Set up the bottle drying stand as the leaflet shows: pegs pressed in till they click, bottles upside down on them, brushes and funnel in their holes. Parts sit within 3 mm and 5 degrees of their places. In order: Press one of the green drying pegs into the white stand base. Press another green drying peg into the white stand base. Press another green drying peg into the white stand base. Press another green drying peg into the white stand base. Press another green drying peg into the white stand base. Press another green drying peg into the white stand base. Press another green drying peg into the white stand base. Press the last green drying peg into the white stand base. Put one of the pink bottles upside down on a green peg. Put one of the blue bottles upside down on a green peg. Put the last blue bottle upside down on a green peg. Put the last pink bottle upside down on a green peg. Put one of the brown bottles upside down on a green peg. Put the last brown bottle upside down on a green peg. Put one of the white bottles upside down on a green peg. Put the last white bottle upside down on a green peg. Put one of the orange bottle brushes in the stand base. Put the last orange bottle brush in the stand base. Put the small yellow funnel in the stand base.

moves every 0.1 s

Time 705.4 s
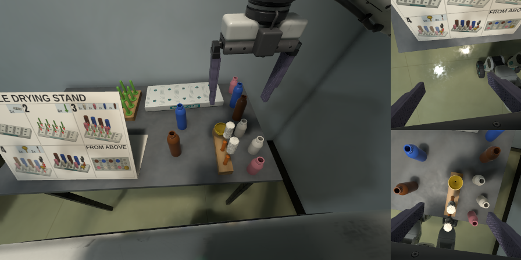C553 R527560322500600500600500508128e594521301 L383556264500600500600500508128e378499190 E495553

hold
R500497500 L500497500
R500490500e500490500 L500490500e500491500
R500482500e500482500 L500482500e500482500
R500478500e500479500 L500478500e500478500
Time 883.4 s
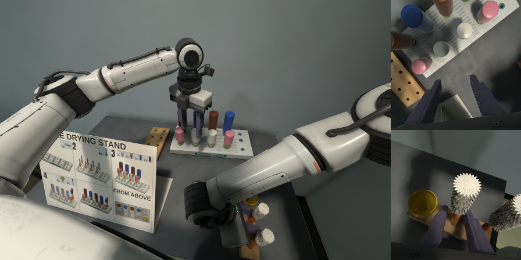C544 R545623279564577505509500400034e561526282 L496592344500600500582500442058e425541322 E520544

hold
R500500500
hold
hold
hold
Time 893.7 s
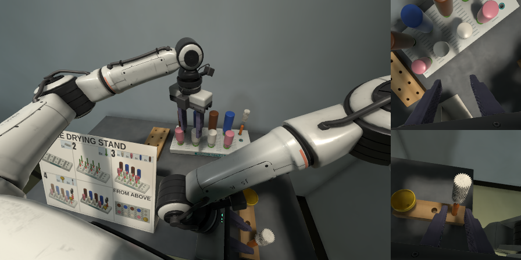C544 R535614266564576489483500401035e556525282 L496591344500600500582500442058e425541322 E520544

R522526496
R518521497
R511514498
R506508499
hold
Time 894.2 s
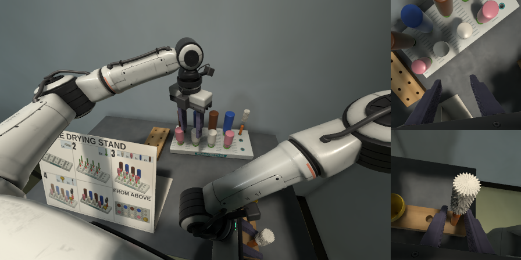C544 R542623265564576489483500402035e561529282 L496591344500600500582500442058e425541322 E520544

hold
R500500500500500501465
hold
hold
hold
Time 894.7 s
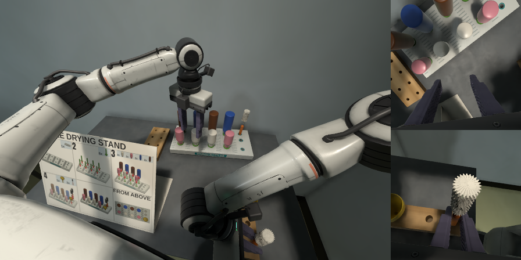C544 R542623265563577489483500401013e562529282 L496591344500600500582500442058e425541322 E520544

hold
hold
R500499500
R500494500
R500488500
R500479501500499500500
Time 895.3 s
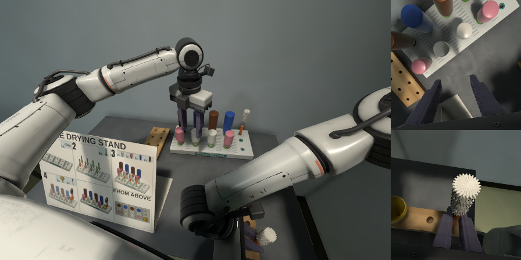C544 R542619265563577489483500401012e562527282 L496591344500600500582500442058e425541322 E520544

R500471504500496500500
R502467514499490500500
R503468525499485500500
R504472534499482501500
R505475539499482501500e507471490
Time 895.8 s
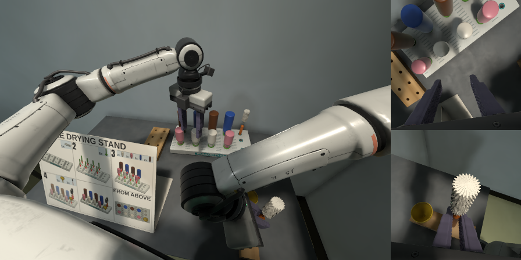C544 R544602277562578503508498400012e567515279 L496591344500600500582500442058e425541322 E520544

R505479541500482501500e504469489
R505482542501483501500e507477490
R505486544501483501500
R506489545500483501500
R506491546500483500500
